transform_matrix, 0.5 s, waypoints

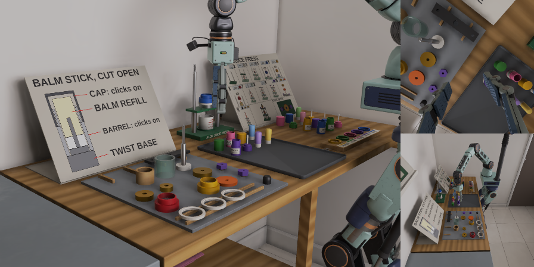R 412 433 180, 1 0 -100, 76 -64 0, 70. Base. Camera -425 1441 441, 65 -72 -26, -74 -67 1
matrix: 0.644 0.765 0.006 0.412 0.765 -0.644 0.003 0.433 0.006 0.003 -1.000 0.180; gripper: 0.070
base: 0.000 0.000 0.000

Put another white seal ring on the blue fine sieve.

matrix: 0.644 0.765 0.001 0.269 0.765 -0.644 0.007 0.565 0.006 -0.003 -1.000 0.126
